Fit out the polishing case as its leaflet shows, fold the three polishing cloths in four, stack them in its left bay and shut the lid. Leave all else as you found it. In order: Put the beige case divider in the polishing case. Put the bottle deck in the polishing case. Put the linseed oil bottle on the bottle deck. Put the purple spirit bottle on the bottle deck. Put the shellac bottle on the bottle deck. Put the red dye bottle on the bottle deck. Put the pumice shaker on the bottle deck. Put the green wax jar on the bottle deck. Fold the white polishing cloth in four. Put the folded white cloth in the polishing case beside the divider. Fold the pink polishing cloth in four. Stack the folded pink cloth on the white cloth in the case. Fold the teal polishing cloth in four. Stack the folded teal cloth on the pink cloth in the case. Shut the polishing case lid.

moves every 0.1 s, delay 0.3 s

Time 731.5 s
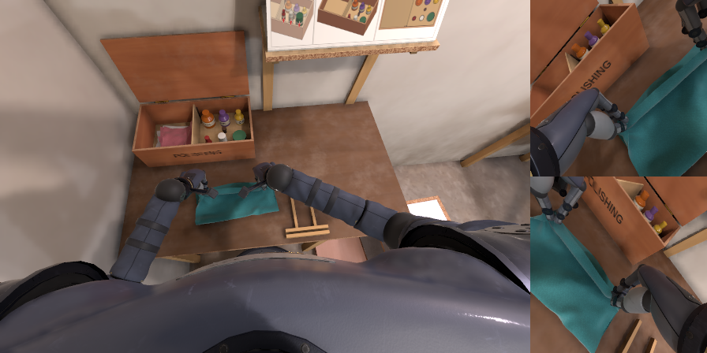C566 R499683325506599486457515589000t515540626i524552626m507551627r490543556l478542551e578622272 L445684321500599489492489401000t515462625i525454624m506450625r490457556l478458551e419625227 E494566

R501509503 L499507501
R501507502500501500500 L499505501
R501505501 L499504501
hold
L500501500499500500500
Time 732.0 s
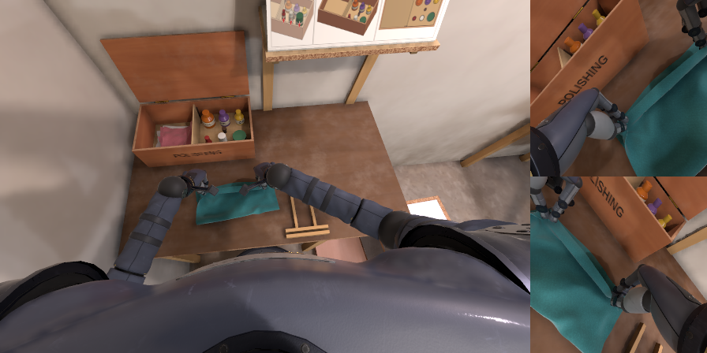C566 R499688327505599485458516590000t515540626i524552626m507551627r490543556l478542551e576623272 L444689322500599487492487401000t515462625i525454624m506450625r490457556l478458551e420625229 E494566

hold
hold
R501500501m499493496 Li497505498
Rt500508497i500500499m499499498r500499502l500499501 L499499500t501490496i499499500m500501498r500501502l500501501
R501500501t500495499i500510500m499510499r500499504l500499503 L498499500t500503499i500488502m501490500r500502506l501501503
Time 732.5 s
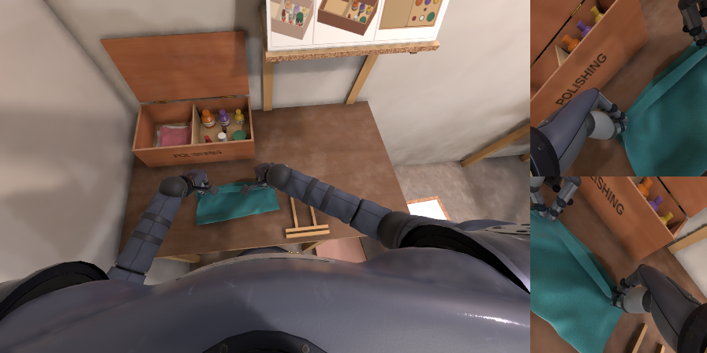C566 R499689327505599485459516590000t515540626i524552626m507551627r490543556l478542551e575623272 L444689322500599486492486401000t515462625i525454624m506449625r490457556l478458551e420626229 E494566

R501500501t500486499i500516500m499516499r501497507l501498506 Lt500513499i500480501m501483500r500502509l501502507
R501500501t500483499i500517500m500516500r500498507 L499500501t501515500i501479501m500483500l501501505
R501500501t500488499i500509499m500509500r500499505 L499500501t500511500i500484499m500490500r500500504
Rr500501503l500500502 L499499501t500504500i499493499r500500502l500500502
R501499501t500499500r500500502l500500502 L498499501i499499499
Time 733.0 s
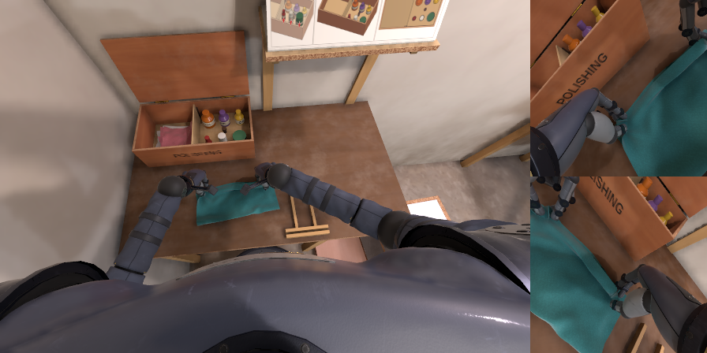C566 R499689328506599485459516590022t515529625i524566626m506566625r490540563l479540556e576623272 L444689322500599486492486401021t515472624i524437626m506434625r490460564l479461557e419625229 E494566

R501499501r500500501 Ll500500502
L499500500
R501500500
hold
L500500500
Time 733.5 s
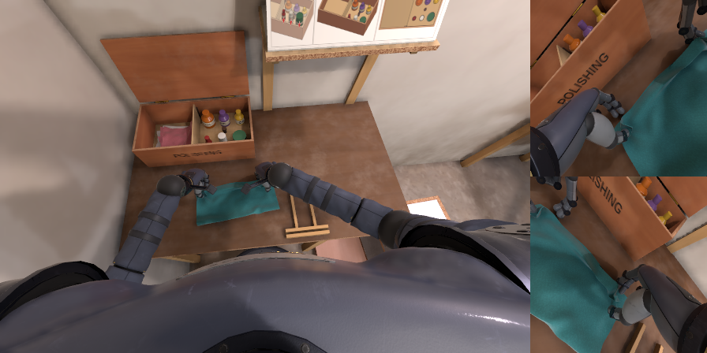C566 R500689328505599485459516590030t515524624i524569625m506569625r490540566l478539559e576623273 L443689323500599486492486401030t515476624i524431625m506430625r490460566l478461559e419625230 E494566

hold
R500499500 L500499500
R501494500501500500500e505498502 L499495500501500500500
R503489499503499501500 L498489499503501500500
R504483497504497502500 L499483498504503500500
R504479494504495503500 L500480497505505499500
R504478493505494503500 L501479497505506499500
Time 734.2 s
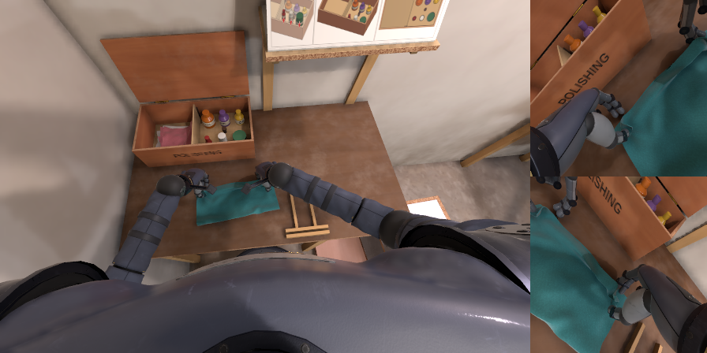C566 R501687328505599486459514590030t515524624i524569625m506569625r490540566l478539559e578622273 L443688323500599487492487401030t515476624i524431625m506430625r490460566l478460559e418625228 E494566

R505481492505493502500 L501480498504506499500
R504485492504493502500 L502484498503506499500
R502488494503494502500 L502488498503505500500
R502491495502495501500 L501491498502504500500
R502494496501497501500 L501493498501503499500
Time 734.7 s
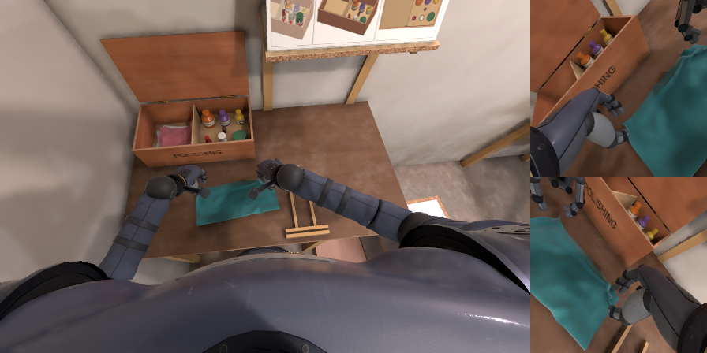C566 R503677325502600496449505586030t515524624i524569625m506569625r490540566l478539559e587619270 L443677322500600495483495402030t515476624i524431625m506430625r490460566l478460559e412622225 E494566

L501496499501502500500
R500499500 L500499500
L500500500500500500500
hold
hold
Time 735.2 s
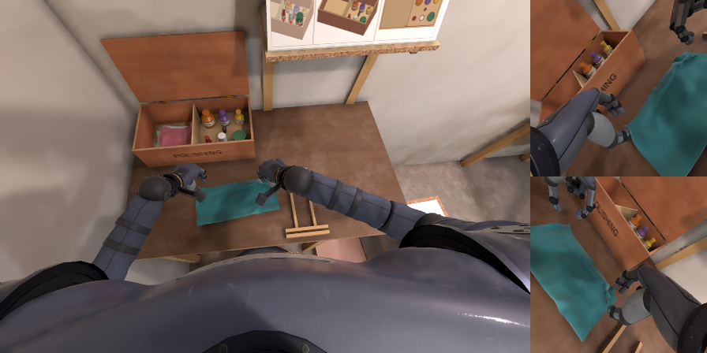C566 R503673323500600498444501583030t515524624i524569625m506569625r490540566l478539559e590618270 L443673321500600499477499403030t515476624i524431625m506430625r490460566l478460559e409621224 E494566

R500500498500497500500t500495500i500505500m500505500 L502500501500503500500t500508500i500492500m500492500
R501499495500494500500 L505500502500506500500
R502499492501491500500 L508500504501508499500
R502499490501490501500 L510501504501511499500
R501499489500489501500 L511501504501512499500
R501499489500488501500 L511500504501512500500
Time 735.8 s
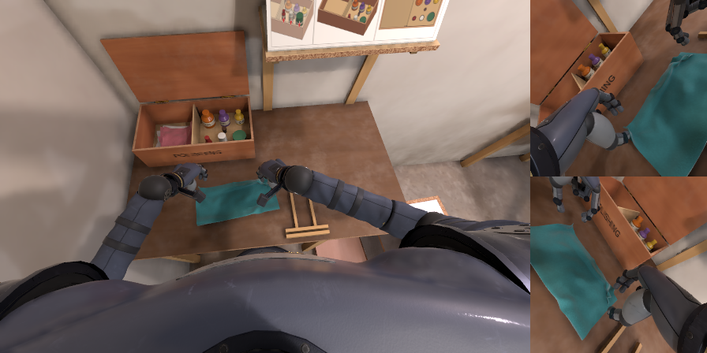C566 R504673322500600498439501579038t515520624i524574625m506574625r490540566l478539559e593617271 L445673322500600499471499404044t515483624i524424625m506423625r490460566l478460559e408620226 E494566

R502499489500488500500 L511500504502512500500
R502498489501488501500 L511500504502513499500
R502498489501488501500 L511500504501513499500
R502499489500488501500 L510501504500512499500
R502499489500488500500 L509501503500512499500
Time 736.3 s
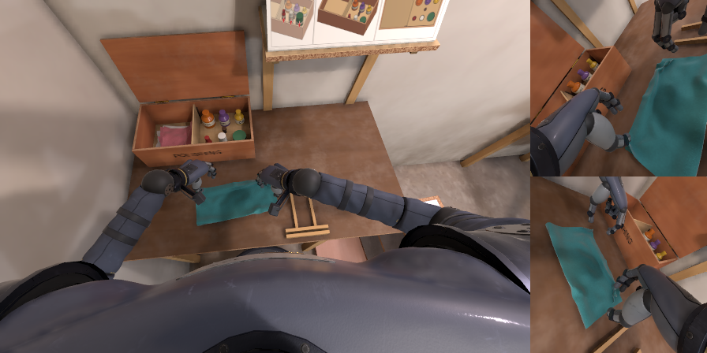C566 R504673316499600499424500565040t515519624i524574625m506574625r490540566l478539559e599612273 L451674324501600501451501413046t515484624i524423625m506422625r490460566l478460559e403618233 E494566

R501499489500488501500 L509501502500512500500
R499499490500488501500 L509501502500512500500
R496500490500488501500 L509501502500512500500
R490501491500488500500 L508501502500513500500
R485503493500489500500e490498517 L508500502500513499500
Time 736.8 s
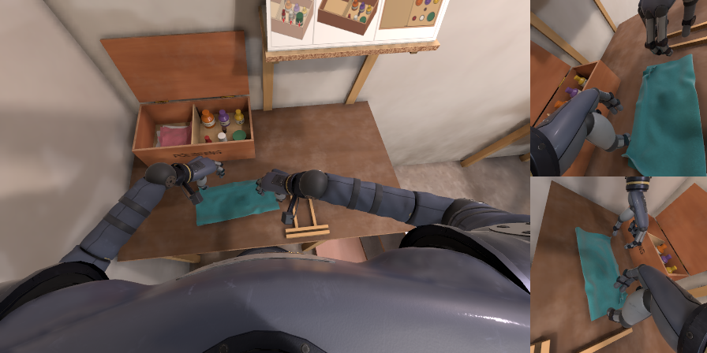C566 R505672310498600500411498546040t515519624i524574625m506574625r490540566l478539559e603608277 L456674326502600501432502427046t515484624i524423625m506422625r490460566l478460559e400616241 E494566

R482503495500489500500e487499518 L508501502500512499500
R481504495500488500500 L508501503500512500500
R481504494500488500500 L509501502500512500500
R481503494500488500500 L509500502500512500500
R481503494500488500500 L509500501500512500500
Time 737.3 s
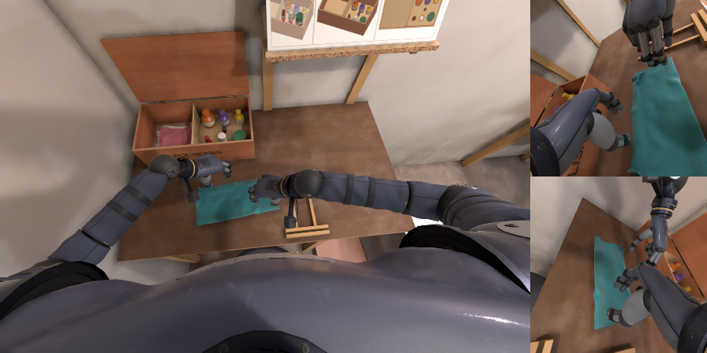C566 R498673306498600500403498526040t515519624i524574625m506574625r490540566l478539559e598607285 L461675327502600501417502444046t515484624i524423625m506422625r490460566l478460559e399615249 E494566

R480505494500489500500 L508501500500513500500
R477509495500490500500 L508502500500513500500
R474514497500492500500 L508501501500512500500
R474519498500494500500 L508501500500512500500
R476522499 L508501500500512500500
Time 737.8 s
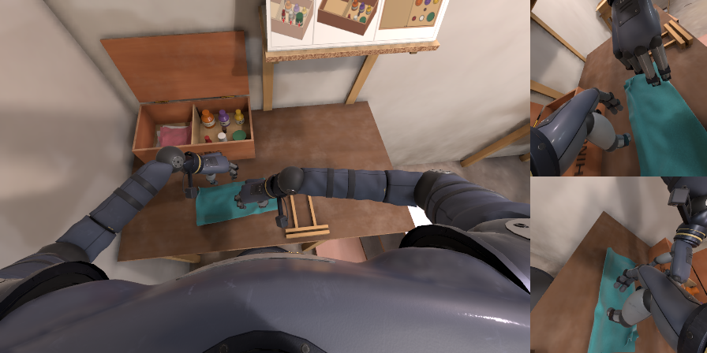C566 R488676303498600500400498504040t515519624i524574625m506574625r490540566l478539559e587608293 L465675328502600501406502465046t515484624i524423625m506422625r490460566l478460559e400614256 E494566

R484522500500499501500 L507501500500511500500
R492522499500499500500 L507501499500509499500
R498518500 L506501499500507500500
R499513500 L504501499500505500500
R500507500 L502501500
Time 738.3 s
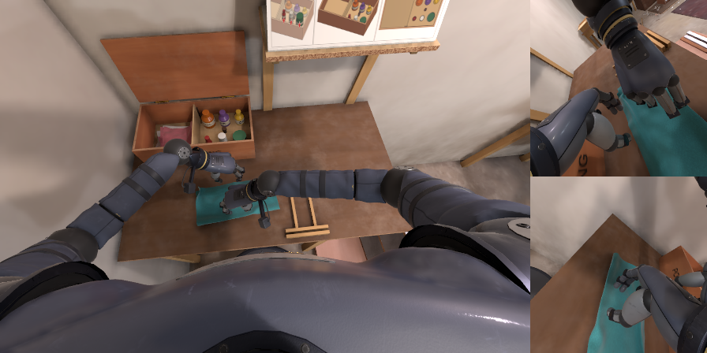C566 R476687302498600499400498496040t515519624i524574625m506574625r490540566l478539559e574612294 L469676328502600500401502486046t515484624i524423625m506422625r490460566l478460559e404614262 E494566

hold
hold
hold
hold
Rt500506500i500496500m500495500
hold
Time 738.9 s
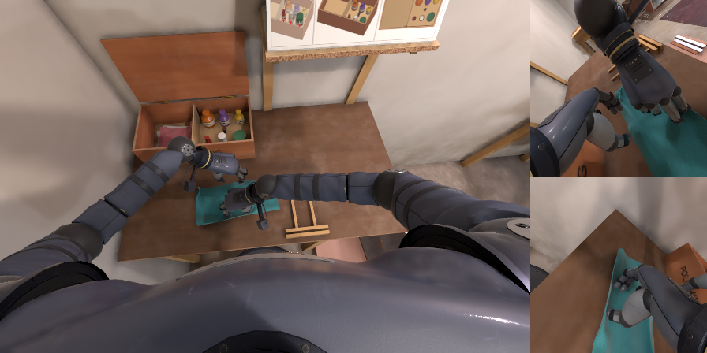C566 R476691302498600500400498496040t515519624i524574625m506574625r490540566l478539559e573613294 L471677328502600500400502492046t515484624i524423625m506422625r490460566l478460559e404614264 E494566

Ri500496500m500495500
R500501500t500505500i500496500m500495500
Rm500495500
Rt500504500i500496500m500495500
Rt500505500i500496501m500495500
Rt500505500m500495500
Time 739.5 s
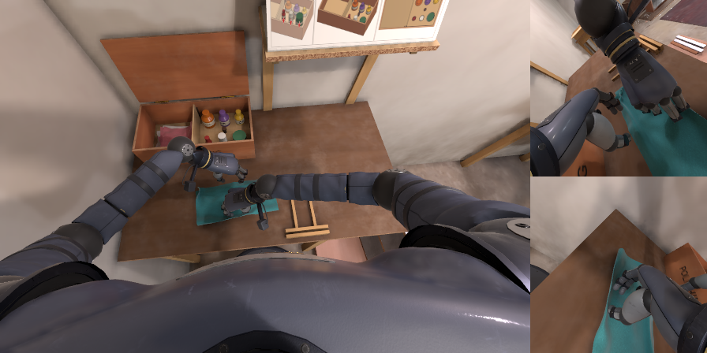C566 R476691302498600500400498496027t515525625i524568625m506566625r490540566l478539559e573613294 L471677328502600500400502492046t515484624i524423625m506422625r490460566l478460559e404614264 E494566

Rt500505500i500495500m500494500
Rt500505500i500493500m500494500
Rt500506500i500494500m500494500
Rt500506500i500494500m500494500
Rt500507499i500493499m500493499
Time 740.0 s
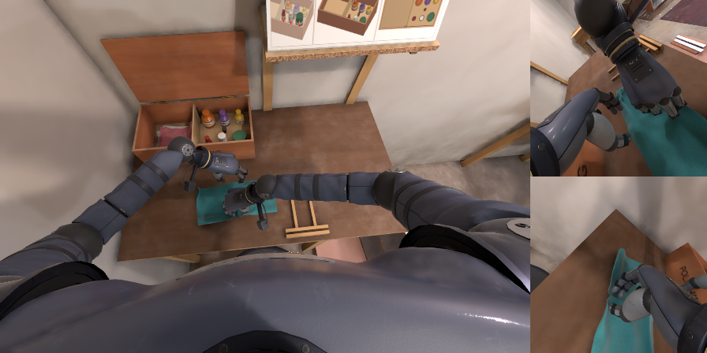C566 R476691302498600500400498496014t515530625i524561626m506558626r490540566l478539559e573613294 L471677328502600500400502492046t515484624i524423625m506422625r490460566l478460559e404614264 E494566

Rt500507499i500493499m500494499
Rt500507499i500494499m500494499
Rt501507500i500495500m500495500
Rt501502499i499495499
Rt501507498i499497499m499496498
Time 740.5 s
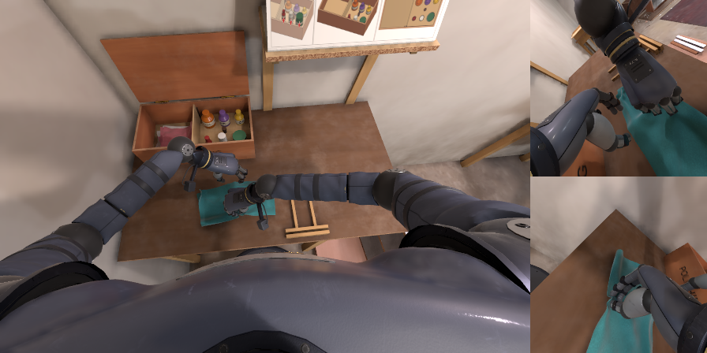C566 R476691302498600500400498496001t514535625i524552626m507551626r490540566l478539559e573613294 L471677328502600500400502492046t515484624i524423625m506422625r490460566l478460559e404614264 E494566

Rt501513496i498495498m499494496r500500499l501500499
Rt502517495i498494498m499492496r500500497l501500497
hold
Rr500500497l500500498
Rr500500497l500500498
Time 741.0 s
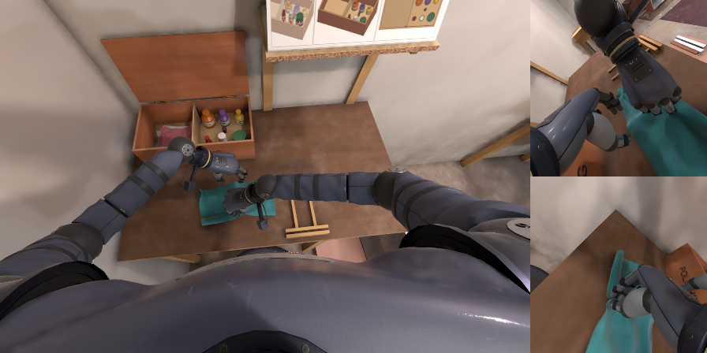C566 R476691302498600500400498496000t514536625i524550626m507550626r490540565l479539558e573613294 L471677328502600500400502492046t515484624i524423625m506422625r490460566l478460559e404614264 E494566

Rl500501498
Rr500500497l501501498
Rr500500497l500501498
Rl500501498
Rr500501498l500500498
Rr500501498l500501498
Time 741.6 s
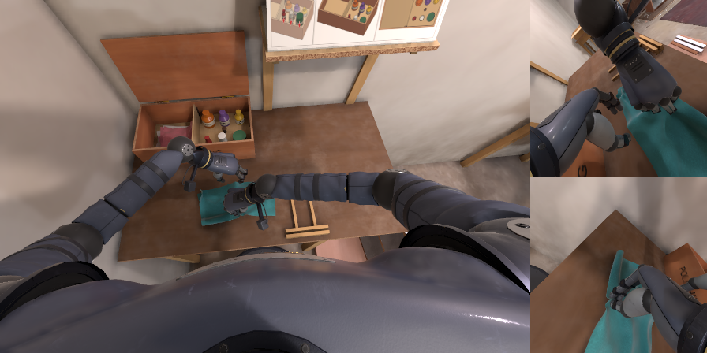C566 R476691303498600500400498496000t514536625i524549625m507549626r490540560l479540554e573613294 L471677328502600500400502492046t515484624i524423625m506422625r490460566l478460559e404614264 E494566

hold
R501501499r500501499
R501499498
R502497496r499502499
R502494494
R501492493
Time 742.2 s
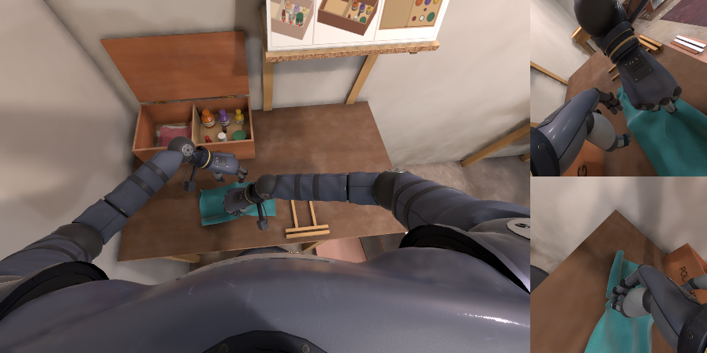C566 R476691302498600500400498496000t514536625i524549625m507549626r490541557l478542551e573613293 L471677328502600500400502492046t515484624i524423625m506422625r490460566l478460559e405614263 E494566

R501492493500499501500
R501491493500498501500
R501491494500498500500
R501491496
R500491497500499500500
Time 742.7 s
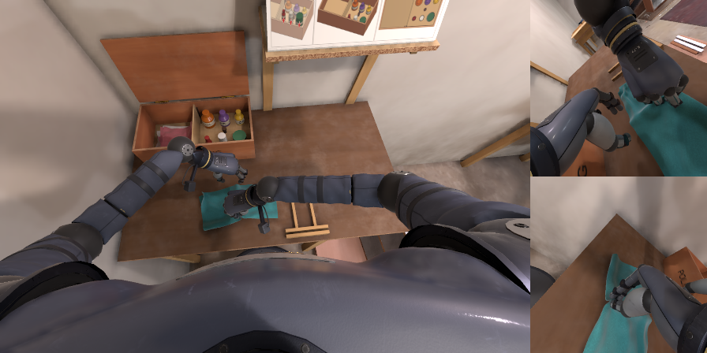C566 R476687299497600500400497494000t514536625i524548625m507549627r490543556l478542551e576613292 L471677328502600500400502492046t515484624i524423625m506422625r490460566l478460559e404614264 E494566

R500492498
R500494498
R500497499
hold
hold
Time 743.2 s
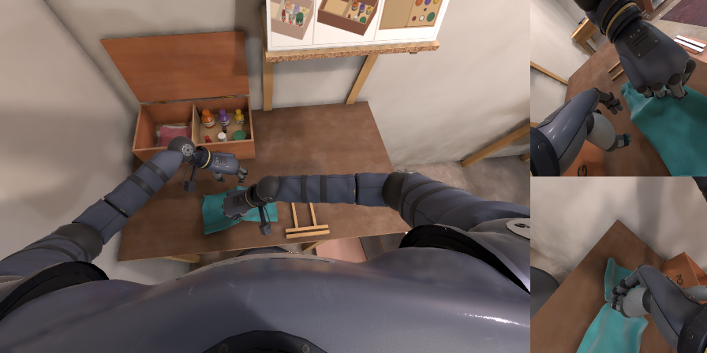C566 R477683297498600500400498493000t514536625i524548625m507549627r490543556l478542551e577612293 L471677328502600500400502492046t515484624i524423625m506422625r490460566l478460559e404614263 E494566

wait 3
L502501497
L504502493499500501500
L505504489498499501500
L506506487498499500500
L507508487498499500500
L507510488498499501500
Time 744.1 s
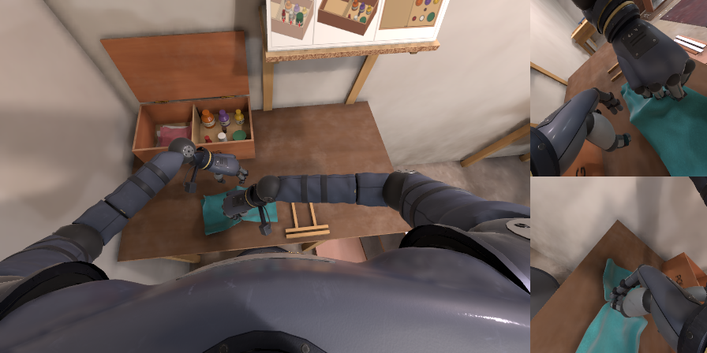C566 R477683297498600500400498493000t514536625i524548625m507549627r490543556l478542551e577612293 L472677326502600499400502491046t515484624i524423625m506422625r490460566l478460559e405614262 E494566

L505512491497500500500
L503515493497500500500
L502516496498500500500
L502517497
L501515497
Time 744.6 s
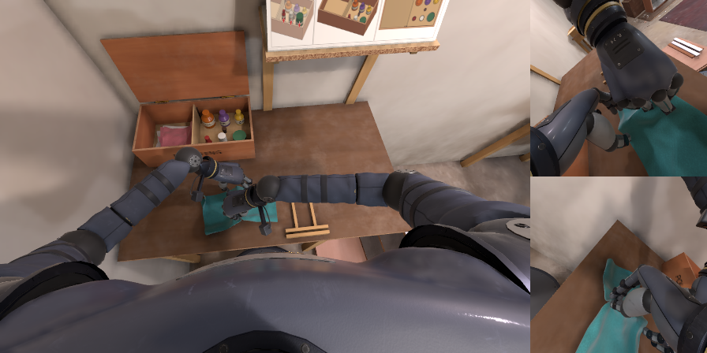C566 R477683297498600500400498493000t514536625i524548625m507549627r490543556l478542551e577612293 L475682320502600495400501490046t515484624i524423625m506422625r490460566l478460559e407616260 E494566

L500512497
L500509499
L501507500
hold
hold
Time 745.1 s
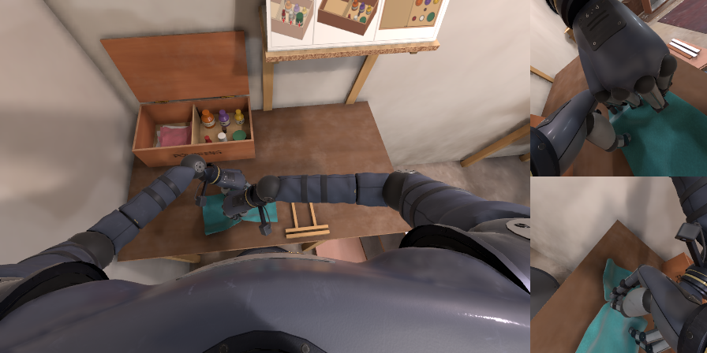C566 R477683297498600500400498493000t514536625i524548625m507549627r490543556l478542551e577612293 L475690318501600493400501490046t515484624i524423625m506422625r490460566l478460559e410618260 E494566

Lt500499500
Lm500499501
hold
Lt500498500
L499501499499500500500
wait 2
Lt500495500i500504500m500504500
Lm500505500
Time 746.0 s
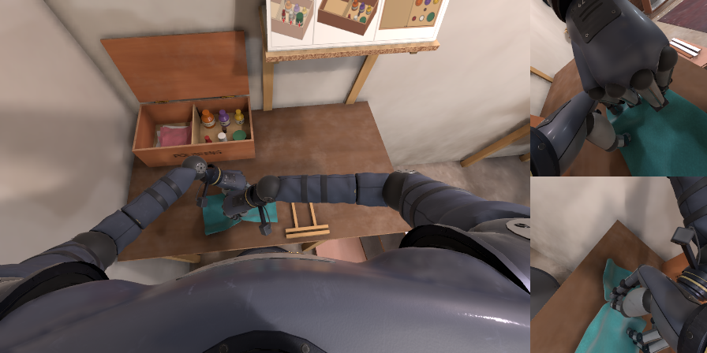C566 R477683297498600500400498493000t514536625i524548625m507549627r490543556l478542551e577612293 L476691318502600493400501490045t515484624i524423625m506423625r490460566l478460559e410618260 E494566

Lt500495500i500504500
Lt500496500i500504500m500505500
Lt500496500i500504500m500504500
Lt500496500i500504500m500504500
Lt500495500i500504500m500504500
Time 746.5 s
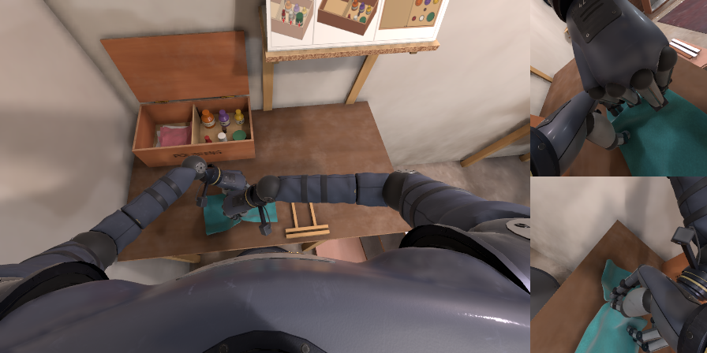C566 R477683297498600500400497493000t514536625i524548625m507549627r490543556l478542551e577612293 L476691318502600493400501490035t515479624i524428625m506428625r490460566l478460559e410618260 E494566

Lt500495500i500504500m500504500
Lt500495499i500504500m500504500
Lt500494499i500504500m500504500
Lt500495500i500504500m500504500
L500501500i500504500m500504500
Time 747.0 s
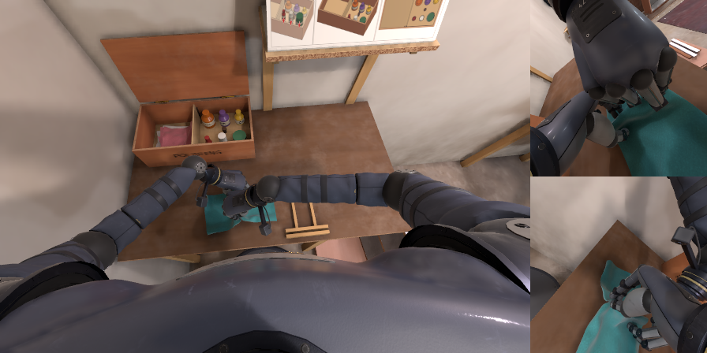C566 R477683297498600500400498493000t514536625i524548625m507549627r490543556l478542551e577612293 L476691318501600493400501490024t515474624i524435625m506435625r490460566l478460559e410618260 E494566

Lt500497500i500504500m500504500
Lt500495500i500504500m500504501
Lt500495500i500505500m500504501
Lt500495500i500505500m500504500
Lt500495500i500505500m500505500
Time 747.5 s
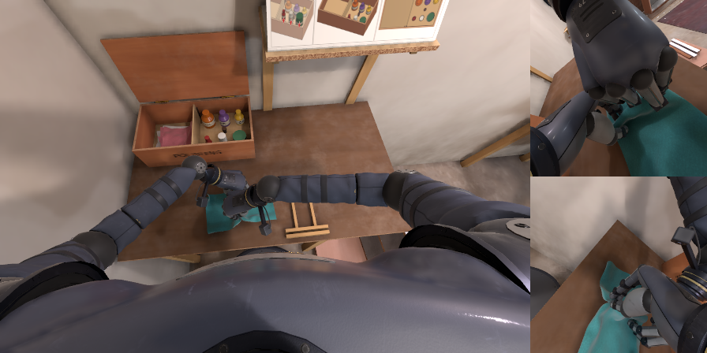C566 R477683297498600500400498493000t514536625i524548625m507549627r490543556l478542551e577612293 L476691318502600493400501490012t515468624i524441625m506441625r490460566l478460559e410618260 E494566

Lt500495500i500505500m500505500
Lt500494500i500506500m500505500
Lt500493499i500506499m500506500
Li499504499m500502499
Lt500490497i498505498m500504498r500500499
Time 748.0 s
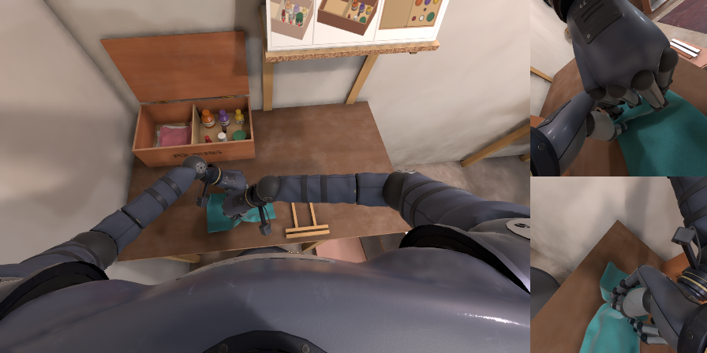C566 R477683297498600500400497493000t514536625i524548625m507549627r490543556l478542551e577612293 L476691318502600493400501490002t515464625i524447626m506446626r490460566l478460559e410618260 E494566

Lt501485495i498507497m499506496r500500497l501500498
Lt501484495i498508497m499507497
Lr500500497l501499497
Lr500500497
Ll500500498
Lr500500497l500500498
Ll500500498
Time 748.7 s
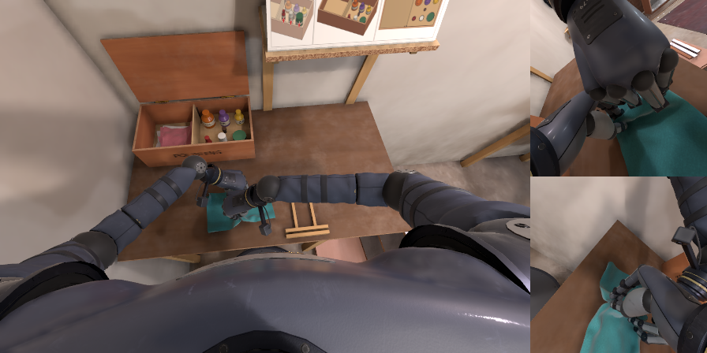C566 R477683297498600500400497493000t514536625i524548625m507549627r490543556l478542551e577612293 L476691318502600493400501490000t516462625i525448626m506446626r490460563l479460556e410618260 E494566

Lr500499497l500499498
Lr500499497l500499498
Ll500499498
Lr500499498l500499498
hold
R500499500 Lr500498499
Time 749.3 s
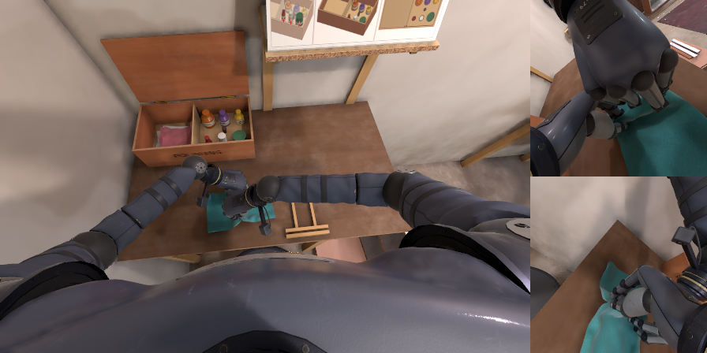C566 R477683297497600500400497493000t514536625i524548625m507549627r490543556l478542551e577612293 L476691318502600493400501490000t516462625i525448626m506446626r490459557l478458552e410618260 E494566

R500497500499499499500 L498499500
R501494500499498499500 L498494501501500500500
R501489500 L498487502502500500500
R501486501500499499500 L499482502503500501500
R501484502 L499480501503500501500
R501485502 L500480501503500500500
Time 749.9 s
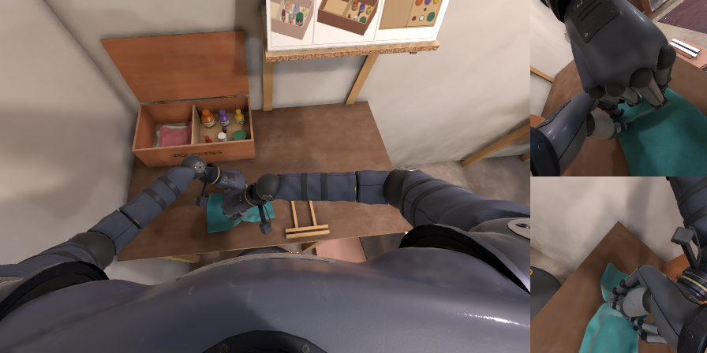C566 R477680297498600499400498491000t514536625i524548625m507549627r490543556l478542551e578611294 L475688318502600494400501490000t516462625i525448626m506447626r490457556l478458551e409617259 E494566

R501485501501499500500 L500480502
R501485502 L499480502501499500500
R500484503 L499479503501499500500
R500484502501500500500 L500480503501500500500
R501485502 L500480503501500500500
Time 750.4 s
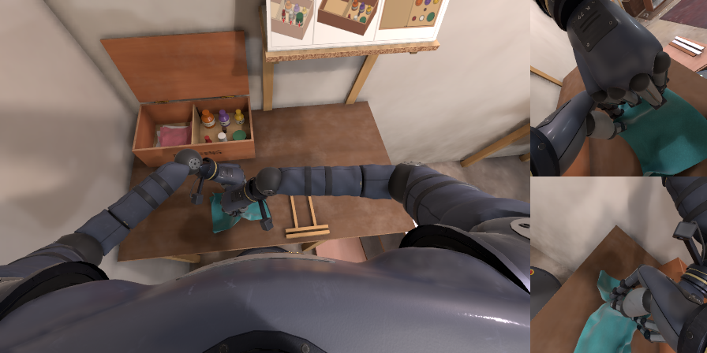C566 R478672298499600500401499490000t514536625i524548625m507549627r490543556l478542551e579608297 L475678319501600499401501490000t516462625i525448626m506447626r490457556l478458551e404615259 E494566

R501485503501499500500 L500480503501499500500
R501485504 L500480503501499500500
R501485505501500500500 L500480504501500501500
R500485505 L500480505501500501500
R500486505501500500500 L501481506501500500500
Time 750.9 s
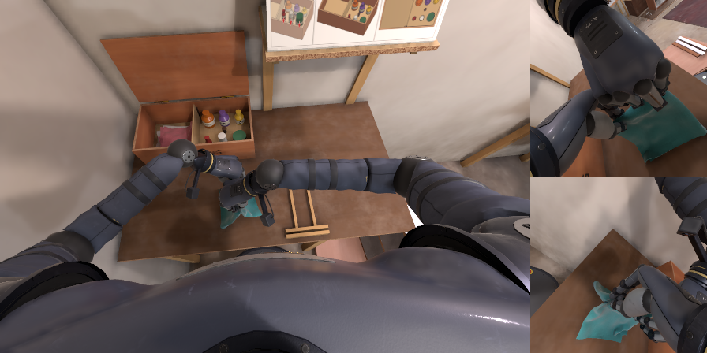C566 R478663300499600502401499489000t514536625i524548625m507549627r490543556l478542551e581606299 L475667321501600501401501488000t516462625i525448626m506447626r490457556l478458551e401613260 E494566

R501486505e501492508 L501481506501500500500
R501485505501500500500 L501481506501500500500
R501485505 L500481507501500500500
R501486505 L500481507501500500500
R501488505501500500500 L500483506501500500500
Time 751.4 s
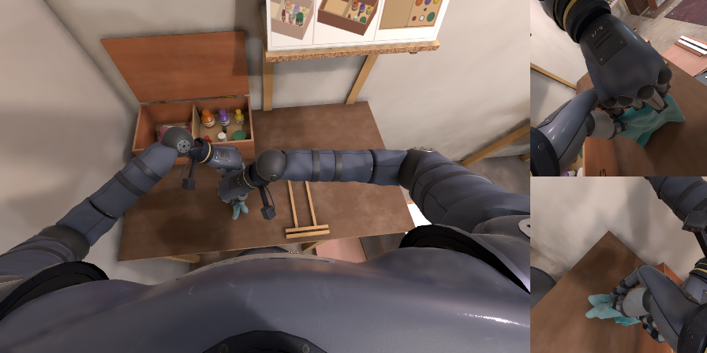C566 R478655302499600503401499489000t514536625i524548625m507549627r490543556l478542551e582602302 L475656324500600503401501489000t516462625i525448626m506447626r490457556l478458551e400611263 E494566

R500489504 L501485505501500500500
R500492503 L501489504
R500494502 L500492503
L500496502
hold
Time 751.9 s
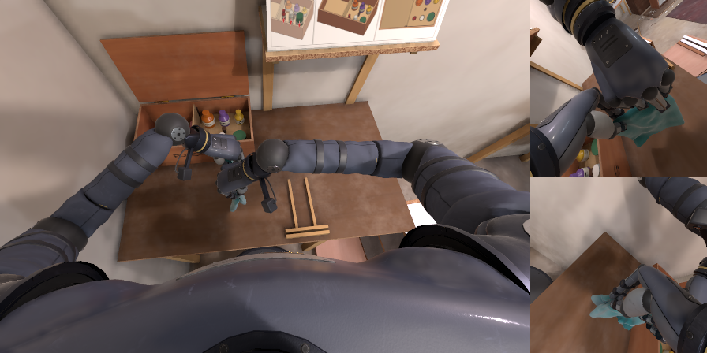C566 R478649305499600505401499489000t514536625i524548625m507549627r490543556l478542551e582600305 L475648327500600505401501489000t516462625i525448626m506447626r490457556l478458551e399609267 E494566

R500500500
hold
hold
hold
hold
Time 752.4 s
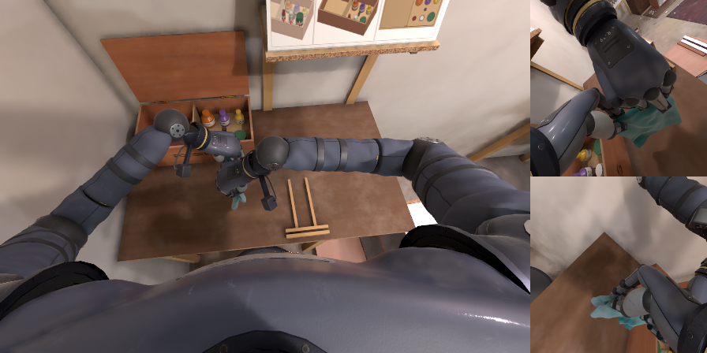C566 R478648305499600505401499489000t514536625i524548625m507549627r490543556l478542551e582599305 L475647328500600505401501489000t516462625i525448626m506447626r490457556l478458551e399609267 E494566

hold
hold
hold
hold
hold
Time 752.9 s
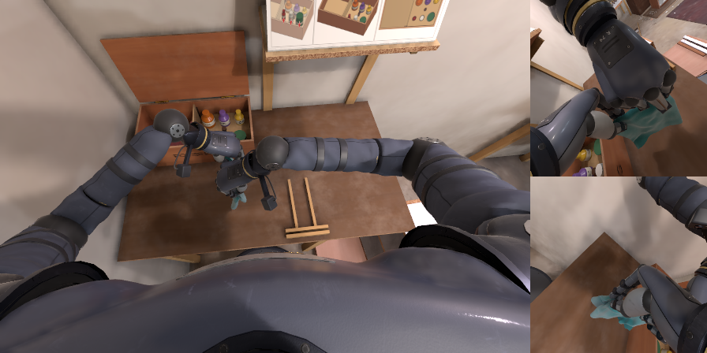C566 R478648305499600505401499489000t514536625i524548625m507549627r490543556l478542551e582599305 L475647328500600505401501489000t516462625i525448626m506447626r490457556l478458551e399609267 E494566

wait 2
R500495502 L500495502
R499489504501501501500 L499489504501501501500
R498482507501502501500 L499483507501502501500
R498478509501503501500 L499479509501503501500
R497476510501503502500 L499477511501503501500
R497476510 L499477511501503502500
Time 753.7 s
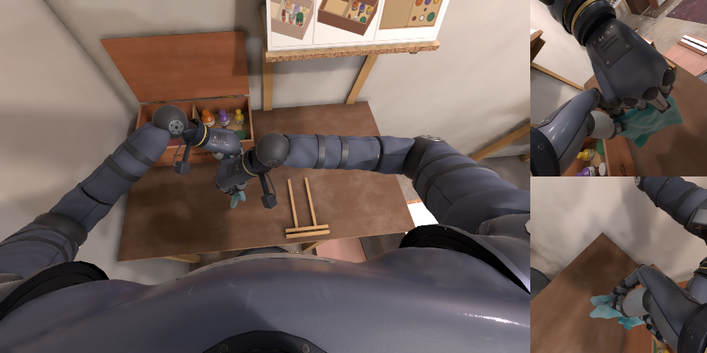C566 R478644307498600506400498491000t514536625i524548625m507549627r490543556l478542551e582598306 L475643330499600506401500490000t516462625i525448626m506447626r490457556l478458551e399607270 E494566

R497476510500502501500 L499478510501503502500
R496476510501503501500 L498478511501503502500
R495477511501503502500 L497479513
R494478514501503502500 L496481514500503502500
R492481516501504502500 L494484516501504502500
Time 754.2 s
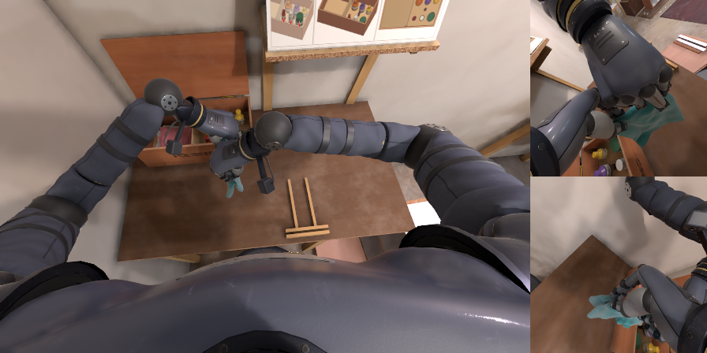C566 R476631312496600507400496495000t514536625i524548625m507549627r490543556l478542551e581593310 L474631335497600508400497496000t516462625i525448626m506447626r490457556l478458551e400602278 E494566

R490485518501504502500 L492487519501503502500
R488490520501503502500 L490491520501503502500
R487493521501503502500 L489494521501503503500
R486495521501503503500 L489497521501503503500
R486497522501503503500 L489498521501503502500
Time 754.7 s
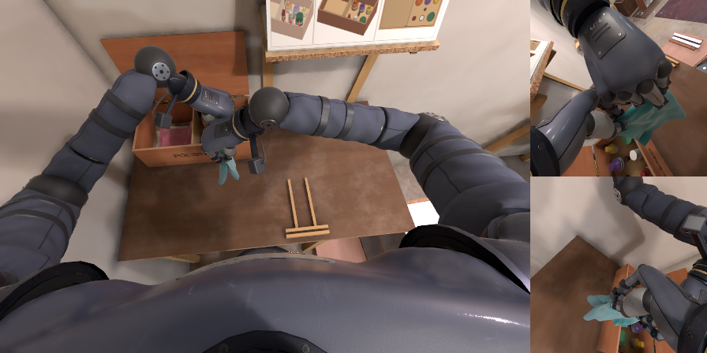C566 R471622322492599509400492502000t514536625i524548625m507549627r490543556l478542551e577590314 L470623345494599510400494501000t516462625i525448626m506447626r490457556l478458551e402597286 E494566

R485498522501503502500 L488499521501503502500
R485498521501503502500 L488498521501503502500
R485498521501503503500 L488498521501503502500
R486497522501504503500 L488498521501503503500
R486497522501504502500 L488498521501503503500
